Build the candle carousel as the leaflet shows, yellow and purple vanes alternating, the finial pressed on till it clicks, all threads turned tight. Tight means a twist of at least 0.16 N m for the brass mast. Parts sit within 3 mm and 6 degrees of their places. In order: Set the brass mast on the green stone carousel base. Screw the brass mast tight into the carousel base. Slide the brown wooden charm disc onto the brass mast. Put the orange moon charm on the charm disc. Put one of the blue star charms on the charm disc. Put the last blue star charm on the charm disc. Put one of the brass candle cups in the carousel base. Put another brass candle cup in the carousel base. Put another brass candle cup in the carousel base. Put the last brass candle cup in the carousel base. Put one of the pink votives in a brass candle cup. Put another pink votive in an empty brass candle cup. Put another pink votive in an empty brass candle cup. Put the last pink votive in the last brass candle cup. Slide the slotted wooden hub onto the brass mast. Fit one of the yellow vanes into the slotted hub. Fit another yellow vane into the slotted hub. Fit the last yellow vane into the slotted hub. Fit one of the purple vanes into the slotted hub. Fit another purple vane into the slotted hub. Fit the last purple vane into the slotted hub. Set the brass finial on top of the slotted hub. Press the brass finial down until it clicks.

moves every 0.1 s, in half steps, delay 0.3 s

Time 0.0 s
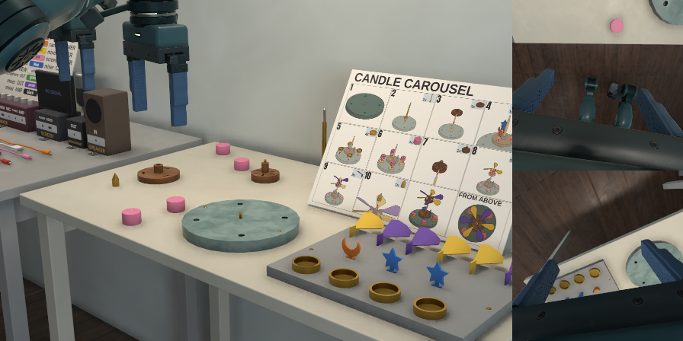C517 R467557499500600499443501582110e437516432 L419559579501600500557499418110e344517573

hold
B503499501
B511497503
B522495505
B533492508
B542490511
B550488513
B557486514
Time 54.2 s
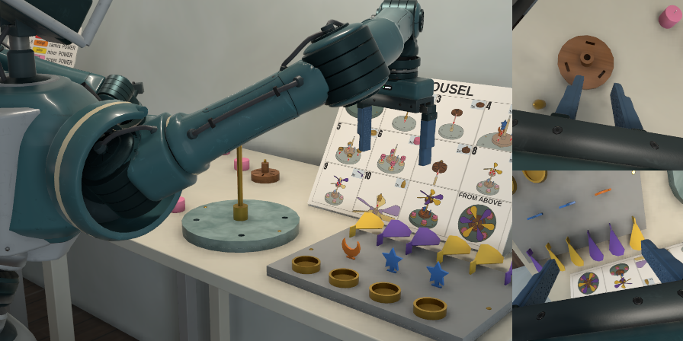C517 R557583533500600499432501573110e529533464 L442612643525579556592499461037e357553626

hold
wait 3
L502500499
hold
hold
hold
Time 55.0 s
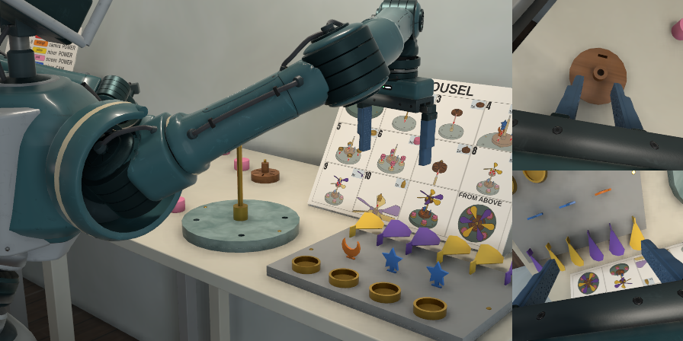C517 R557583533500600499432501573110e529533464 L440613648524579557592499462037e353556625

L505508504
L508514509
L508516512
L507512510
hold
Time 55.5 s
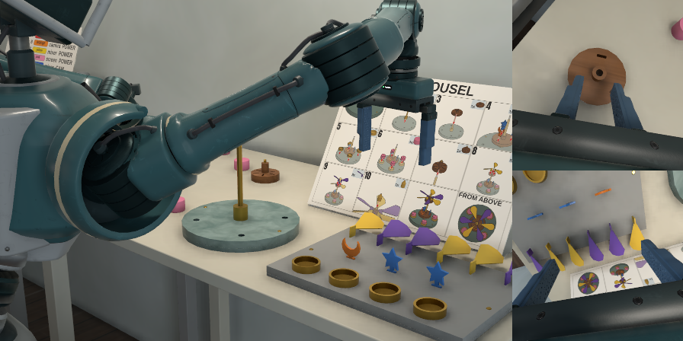C517 R557582533500600499432501573110e529533464 L441614648524579557592499462037e353556625

L502504503
L504512509
L506520515
L507522517
L506520513
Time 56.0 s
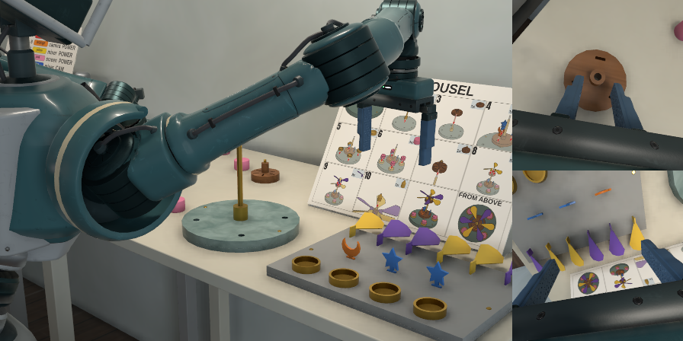C517 R557583533500600499432501573110e529533464 L442617650524579557592499462037e355556626

L503512508
L501506504
hold
hold
L500500500501500502463
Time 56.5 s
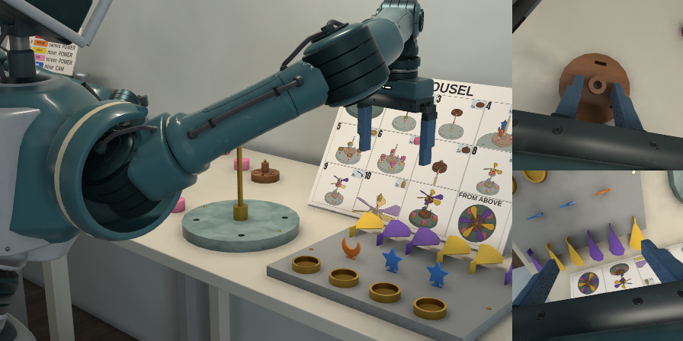C517 R557583533500600499432501573110e529533464 L443622654524579557592499462037e358557627

hold
hold
hold
hold
hold
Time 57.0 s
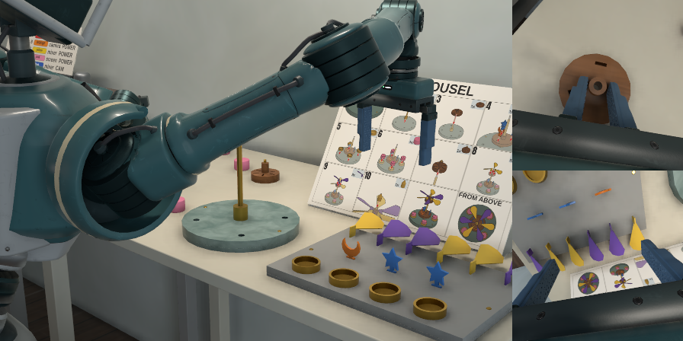C517 R557583533500600499432501573110e529533464 L443622654524579557592500462023e358557627

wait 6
L504484495500506500500
L510466486500514500500
L526446463500526500500
L542434440500538500500
L552430424500542500500
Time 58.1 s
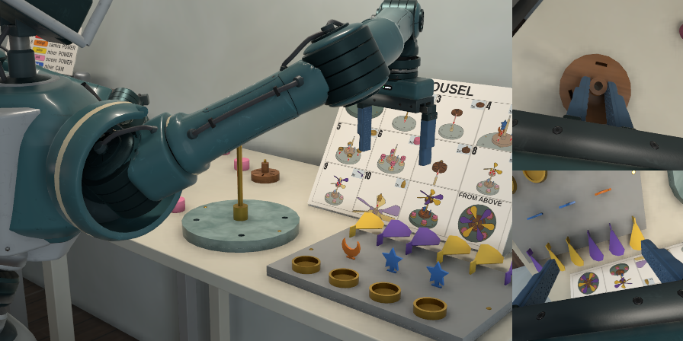C517 R557583533500600499432501573110e529533464 L444620653526579556591500459021e357557627

L555428414500540500500
L557428410500538500500
L559430409500538500500e536454500
L559432409499538498500e541450496
L558432407499538498500e544452494
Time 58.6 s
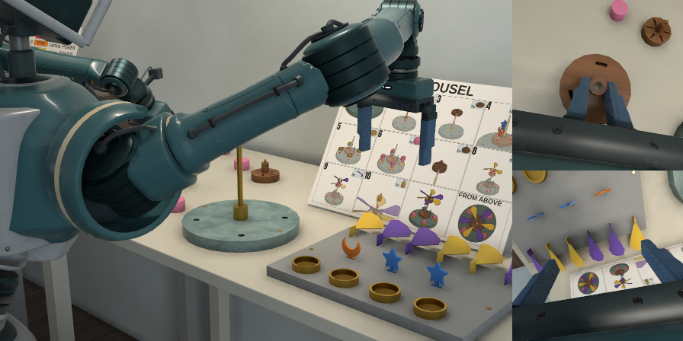C517 R557583533500600499432501573110e529533464 L456602635543578545572500431021e358552626

L557434406500538500500e550454492
L559436405500540500500e554456490
L559438405500540500500e556456486
L559440405499540498500
L559442402499540498500
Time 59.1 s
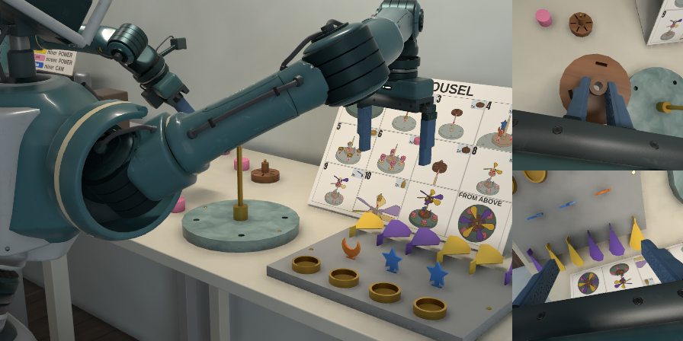C517 R557583533500600499432501573110e529533464 L471584610556578527543501410021e370539625

L558446400500542500500
L556456401500546500500
L550470410498546501500e562490484
L537494436499538498500e543502492
L520510462499528498500
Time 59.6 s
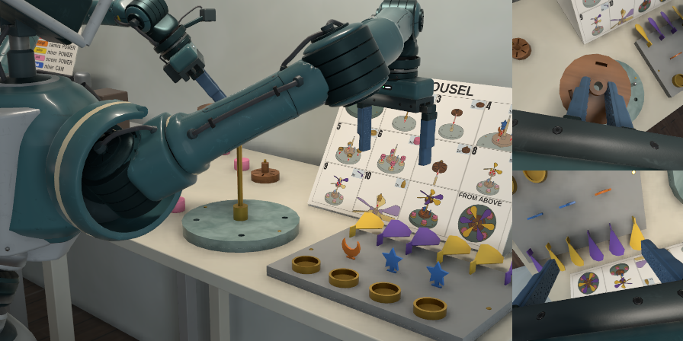C517 R557583533500600499432501573110e529533464 L487568583562579504506501400021e387529621

L507512486499516498500
hold
L500500500
L500500500
L500502500
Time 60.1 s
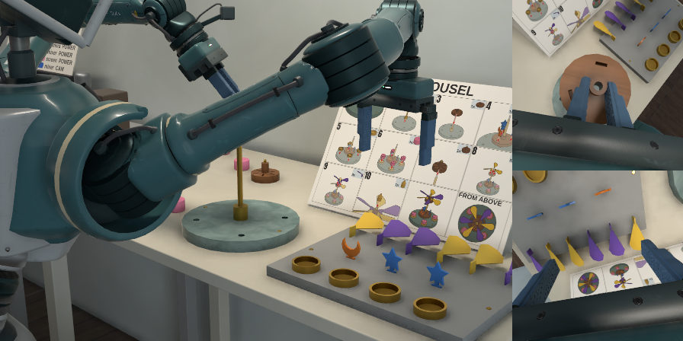C517 R557583533500600499432501573110e529533464 L494567571561578487480500402021e398530620

L499512498
L497524495
L498530497
L499530498
L500530500
L498532501
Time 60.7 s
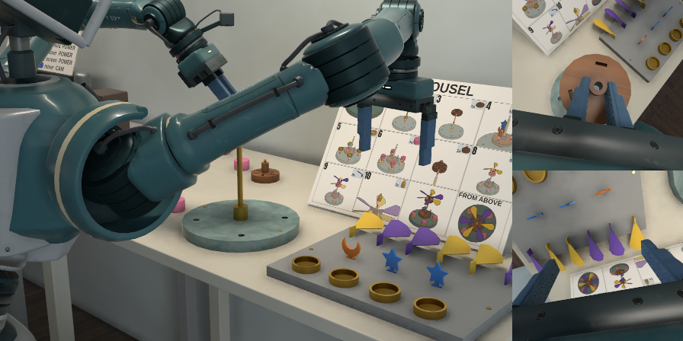C517 R557583533500600499432501573110e529533464 L493571570561578487480500402021e398531620

L498532501
L500532500e504504502
L500540500
L500548500
L501560502
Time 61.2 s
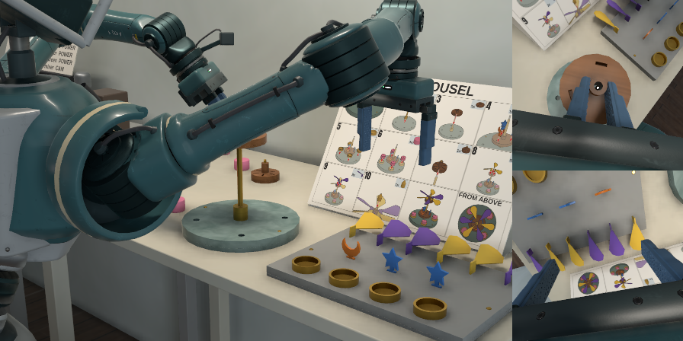C517 R557583533500600499432501573110e529533464 L493579570561578487480500402021e399534621

L503568501
L503574501
L503572501e516528506
L503562501e516520502
L503548501e512522504
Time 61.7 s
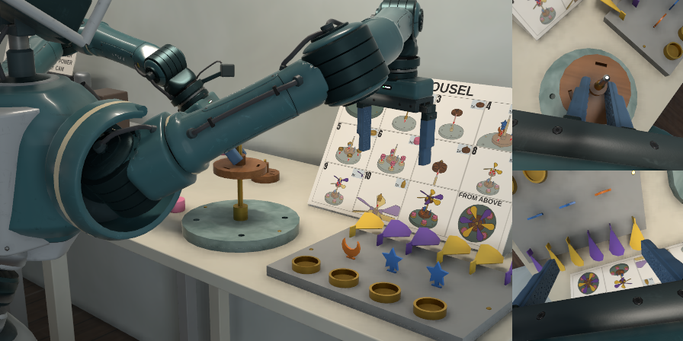C517 R557582533500600499432501573110e529533464 L493595570561578487480500402021e401539623

L503534501e511518502
L503522501e507514503
L503514501e504510502
L503510501
L503506501
